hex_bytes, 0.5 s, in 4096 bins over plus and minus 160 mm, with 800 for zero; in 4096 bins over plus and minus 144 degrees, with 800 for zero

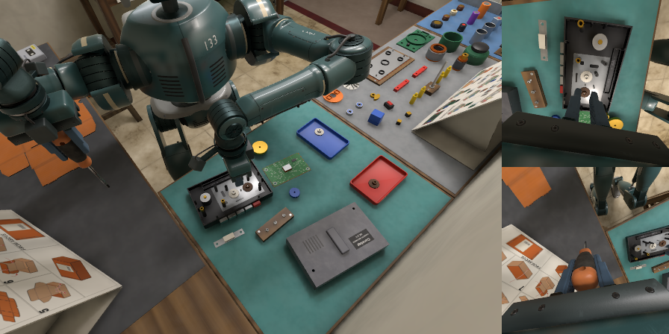R -381 426 343, -1 100 3, 91 0 41, 32. L -66 595 372, 0 100 0, -36 0 93, 17. Base. Camera 676, -4 83 56, 100 5 0

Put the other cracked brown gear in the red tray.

800800800800800800FEB71580F7F78017FF6FBD8E800800800
